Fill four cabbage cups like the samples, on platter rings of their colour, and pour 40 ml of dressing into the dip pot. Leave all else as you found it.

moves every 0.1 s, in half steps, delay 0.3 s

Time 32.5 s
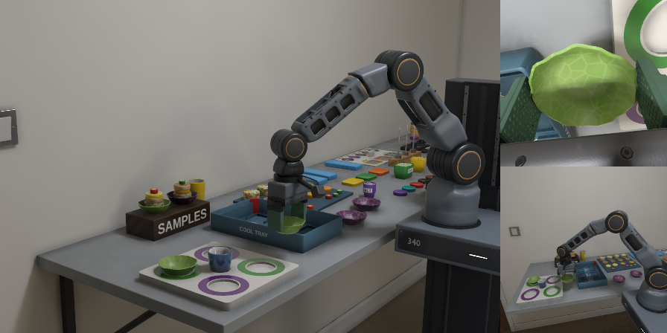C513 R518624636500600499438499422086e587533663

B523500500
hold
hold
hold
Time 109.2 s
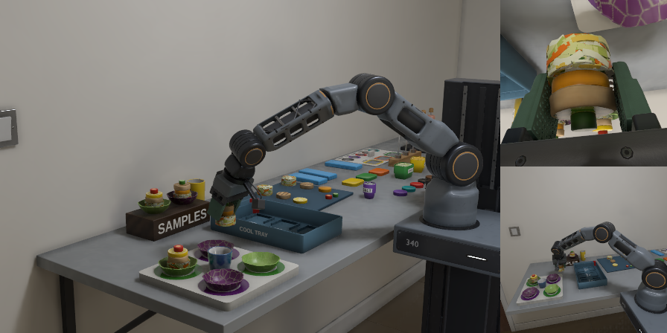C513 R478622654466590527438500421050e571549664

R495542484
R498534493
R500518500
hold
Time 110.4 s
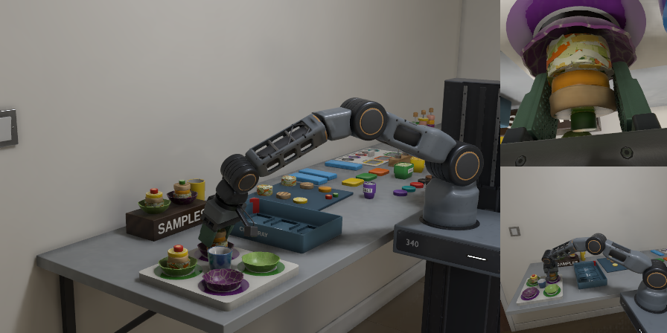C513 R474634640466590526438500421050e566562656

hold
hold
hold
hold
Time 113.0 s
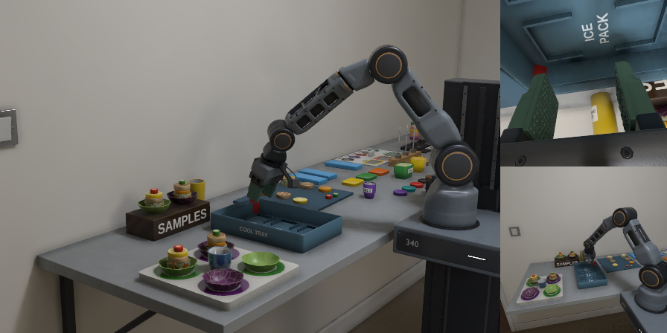C513 R505626712471593522438500421054e588530689

R542510601
R542514603499502498500
R544516601499502496500
R543518599499500496500
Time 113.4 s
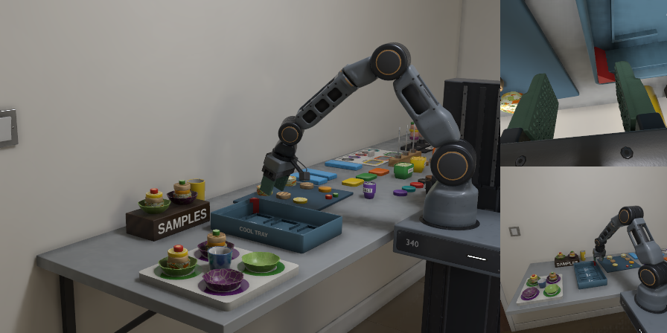C513 R515627733473594521438500421054e591529698

R542520595499500498500
R537520585
R528516565
R518510543501500498500
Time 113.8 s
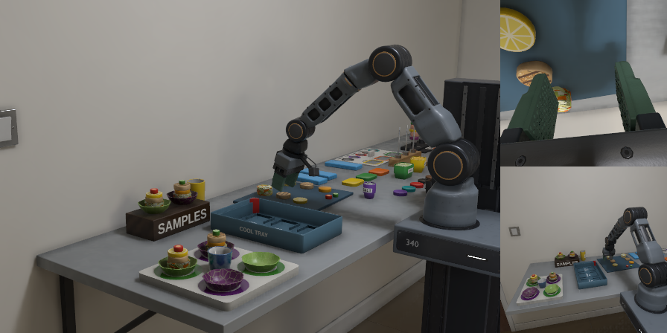C513 R524630755476595519438500421054e593532708

R508504521
hold
R500500500500500500500
hold
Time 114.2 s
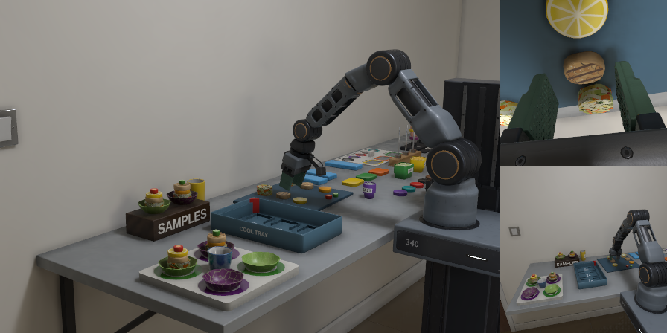C513 R531634769477595519438500421054e593535716

hold
R485504508
R472510516
R466524521
R469532518500500500497
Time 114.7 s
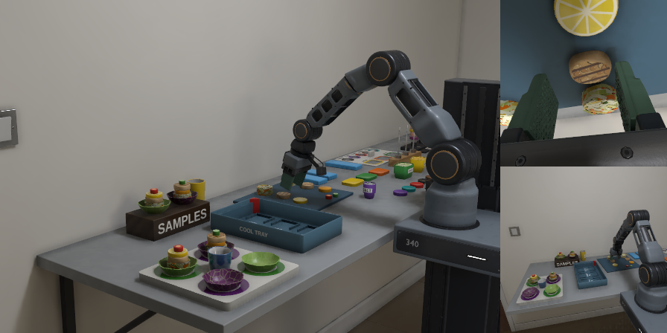C513 R531634770477596519438500421054e593536716

R480534511
R493530504
R500518500
R501506498500500500497
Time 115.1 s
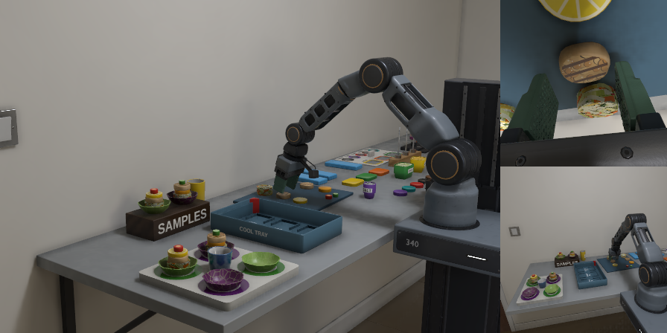C513 R525638774477596518438500421054e588542720

R500500500
R500500500500500500497
hold
R500500500500500500497
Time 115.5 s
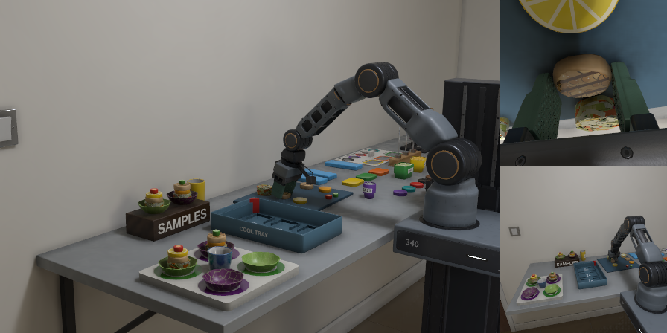C513 R524642774477596519438500421048e587544721

hold
hold
R500482500
R498464501
R484454510
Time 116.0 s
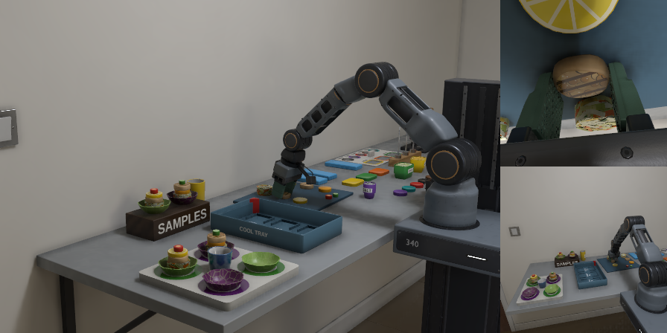C513 R524642774477596519438500421044e587544721

R468458524
R447474536
R436490545
R445500537
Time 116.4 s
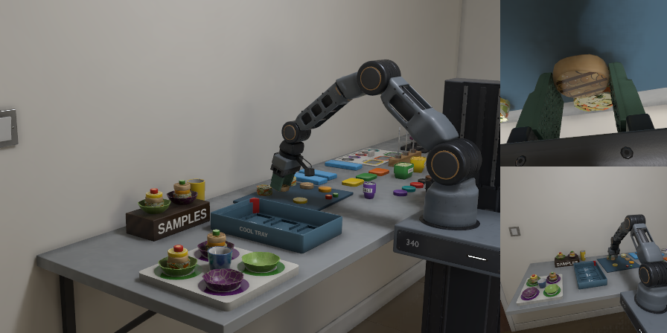C513 R522635776477596519438500421044e588542720

R460500528499500502500
R481498513
hold
hold
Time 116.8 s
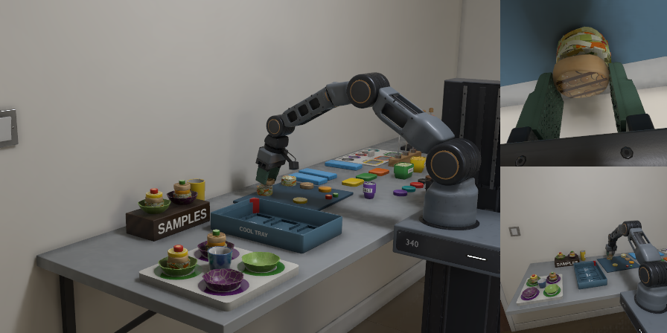C513 R510633784478596518438500421044e582552724

hold
R500510500
R500520500500500500509
R501518498
hold
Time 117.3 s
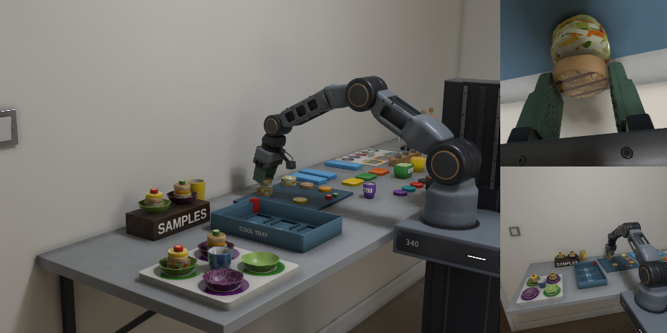C513 R509633785477596518438500421044e581555725

R500502500
hold
R500500500
hold
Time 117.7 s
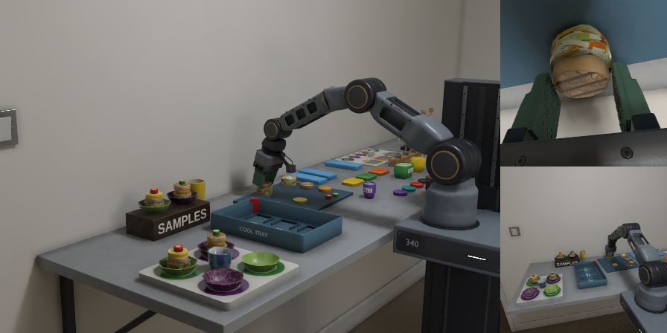C513 R509636785477596518438500421053e580556726

hold
hold
R500488500
R502478499
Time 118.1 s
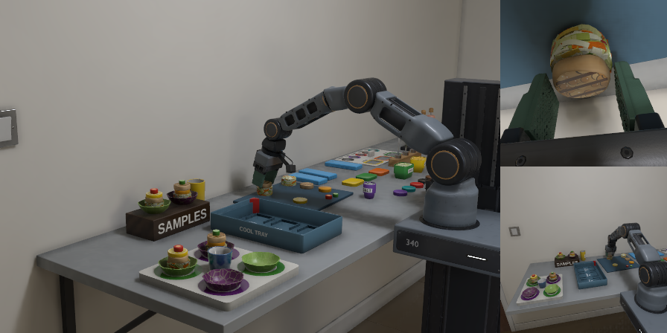C513 R509636785477596518438500421053e580556726

R516476488
R534484473
R556490452
R575498439
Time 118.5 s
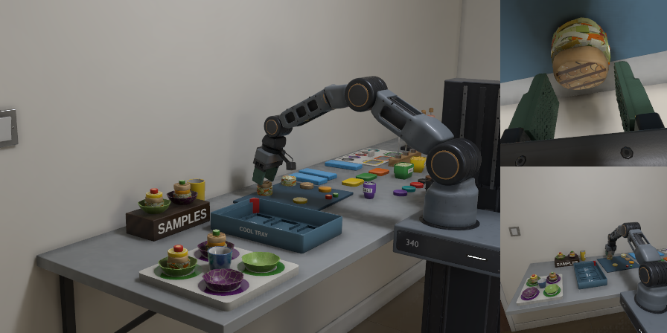C513 R510632784477596518438500421053e582553725

R586506432
R589510429
R586514432
R578516438501500498500
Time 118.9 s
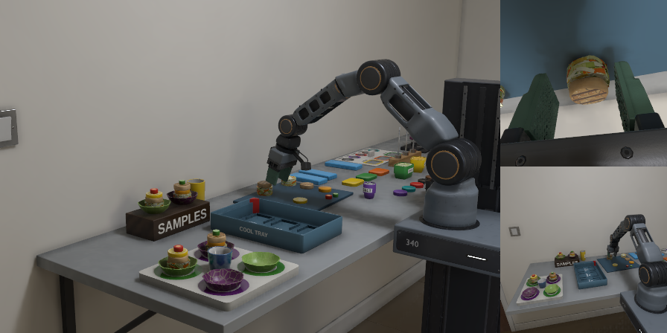C513 R522632774476595518438500421053e588542720

R560514454
R539508468
R520504483
hold
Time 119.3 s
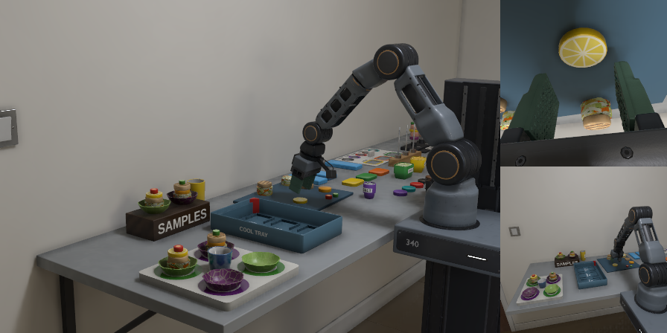C513 R539635760476595519438500421053e597531712

hold
hold
R489504509
R476510518
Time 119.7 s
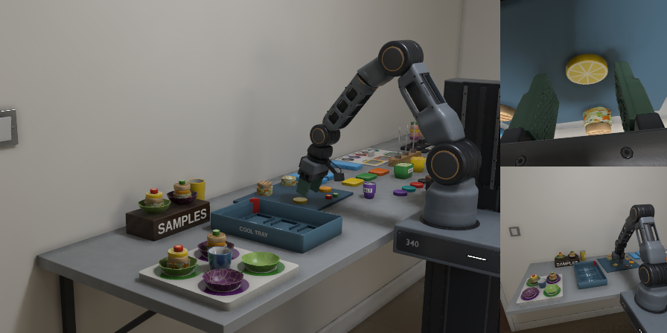C513 R543635757477595519438500421053e600528709

R468518522
R471526520500500500497
R481528513500500500496
R492526506
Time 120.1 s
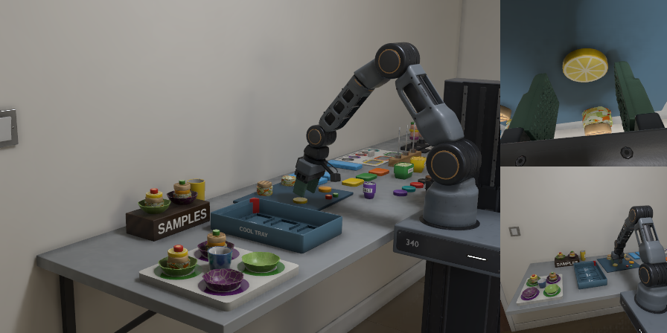C513 R540637760477596518438500421053e598530711

R498516501500500500497
R500506500
R500500500500500500497
hold
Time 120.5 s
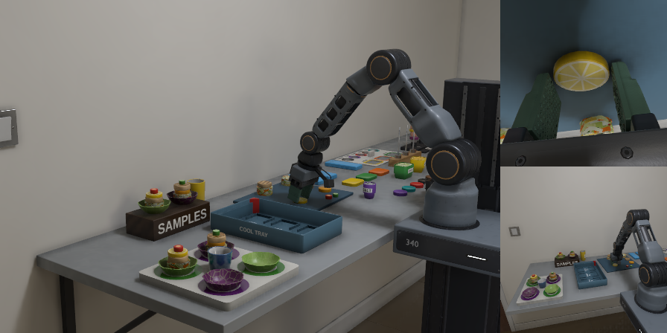C513 R536642762477596518438500421046e593535715

R500500500
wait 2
R494484505
R486468512500498500497
R465458527499492502509
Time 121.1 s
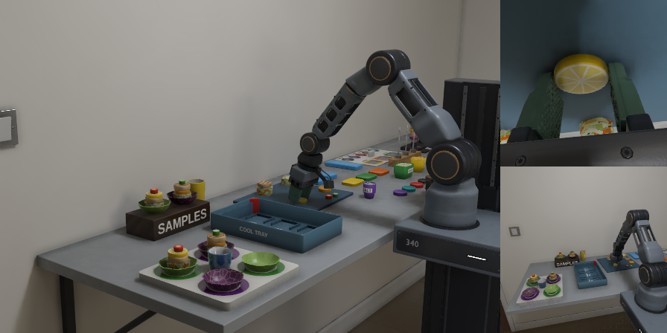C513 R536643762477596518438500421044e593535715

R445456544499488502500
R430460558500486500500
R422470562500484500500
R422480562502484501500
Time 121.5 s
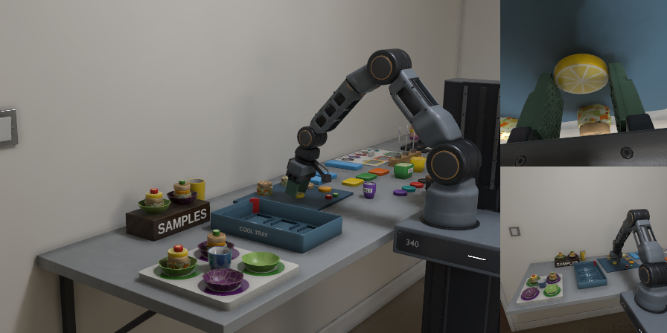C513 R533637765476596518440500420044e593535715

R430490558501486502500
R444494546501488502500
R463498531499492502500
R481498515
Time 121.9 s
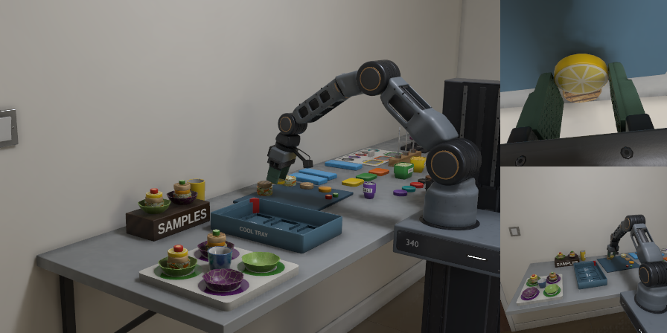C513 R517630778475596515450500414044e587544721

R494500505
R500500500502500501500
hold
hold
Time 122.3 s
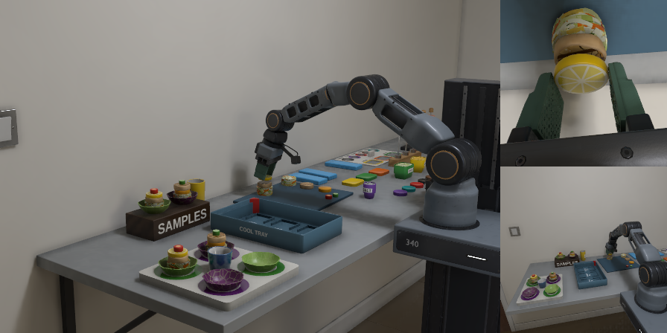C513 R509630785473596513455499411044e582554726

R500510500
R500518500500500500510
R500516500500500500509
R500508500
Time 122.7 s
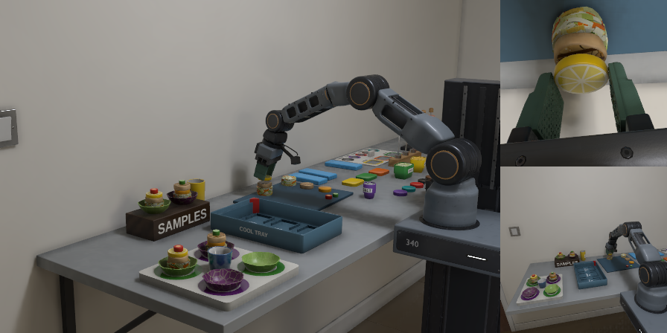C513 R508630785473595513455500411044e582554726

hold
hold
hold
hold
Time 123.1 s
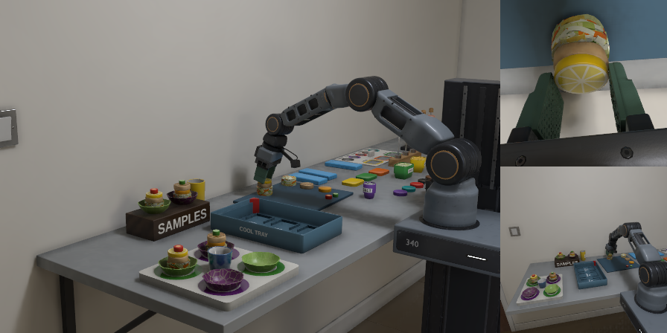C513 R508632785473595513455500411051e581555726

hold
R500488500
R504478499500498500497
R536480492500488500500
R569492486500476500500
R596498481500468500500
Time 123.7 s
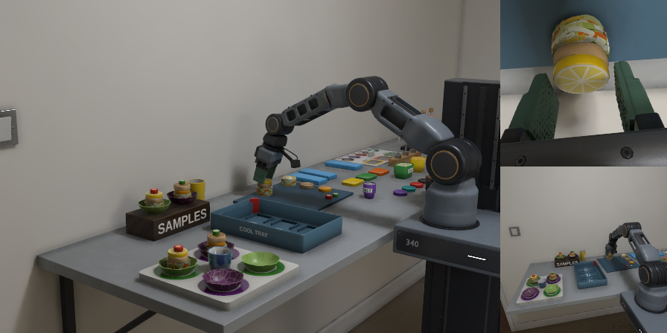C513 R508632785473595513455500411053e582554726

R607502479499466498497
R611506478499464498500
R612510476500462500497
R612514476500462500500
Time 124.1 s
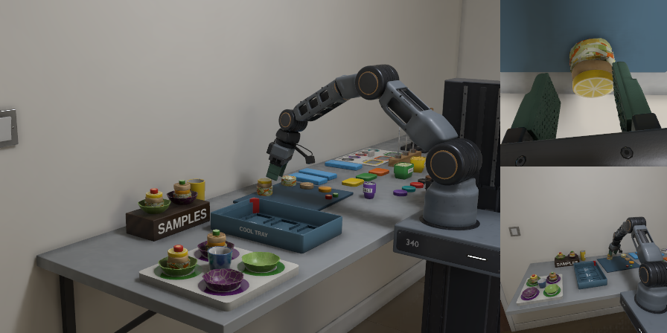C513 R524629782471595509472500404047e592541724

R612516476501462498497
R607516479499464498500
R596514479498466499497
R574510485500474500500
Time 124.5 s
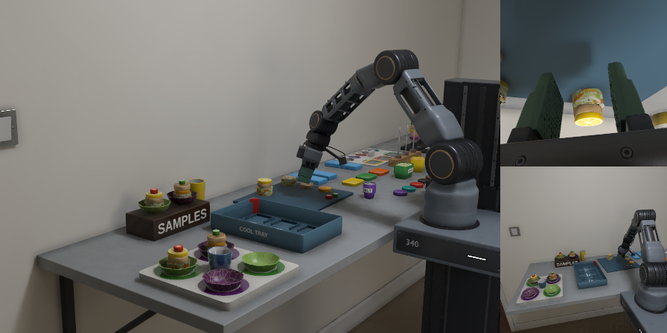C513 R544631777470595502496500400044e601534722

R551506491500482500497
R525504495
R509502499499498498497
hold
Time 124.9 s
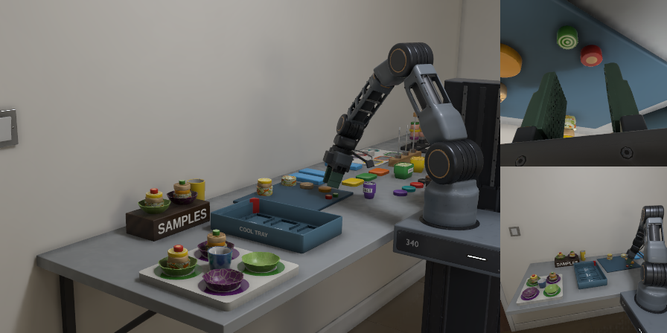C513 R565634773470595494519500402038e610530721

hold
R484504497
R469510493
R461520490502498501500
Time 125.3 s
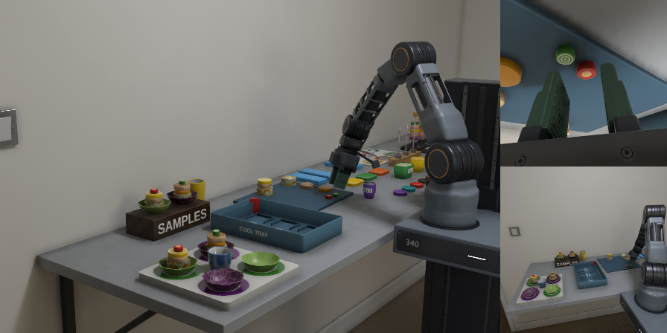C513 R568635772471596493523500403032e611530721

R466528489502500501497
R479532494500500500500
R492528498
R498518499
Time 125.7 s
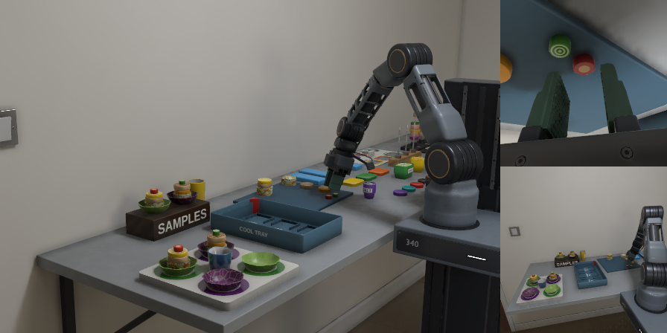C513 R563637771472596493523500403032e608531722

R500506500500500500497
hold
R500498500500500500497
hold
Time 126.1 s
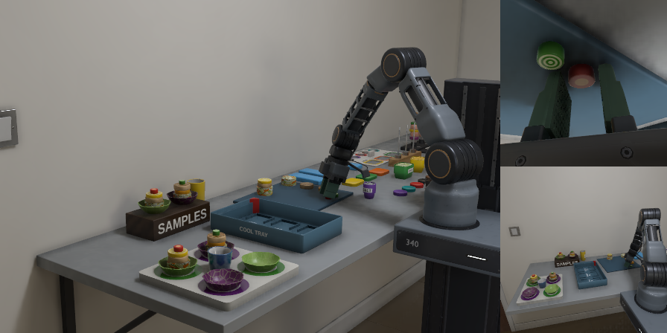C513 R560643770472596493523500403029e606534724

R500500500500500500497
hold
hold
R496484501500502500500
